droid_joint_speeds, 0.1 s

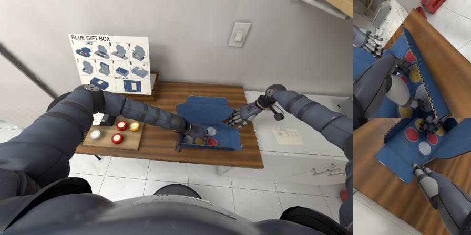R joints 60 47 -78 69 90 -69 -80, 538 -340 914, 5 -38 -92, -11 92 -38, 29, tips 56 104 74, 26 143 97, 5 153 102, -18 145 97, -40 122 85. L joints 68 19 -115 94 45 -25 11, 424 -60 877, 18 -1 -98, -6 100 -2, 77, tips 14 1 124, 20 -90 125, 4 -93 125, -12 -94 122, -28 -95 107. Torso joints 848. Base. Head 7 57. Camera 117 9 1546, 54 6 -84, 11 -99 0

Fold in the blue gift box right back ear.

[-0.23, 0.47, -0.01, 0.98, -0.32, 0.35, 1.38, 0.69, 0.000, 0.000, 0.000, 0.000, 0.000, 0.000, 0.000, 0.000, 0.000, 0.000, 0.000, 0.000, 0.000, 0.000, 0.000, 0.00, 0.00, 0.00, -0.01, 0.00, 0.01, 0.00, 0.18, 0.000, 0.000, 0.000, 0.008, -0.012, 0.000, 0.000, 0.000, 0.000, 0.000, 0.000, 0.000, 0.000, 0.000, 0.000, 0.001, 0.000, 0.000, 0.00, 0.00, 0.00]
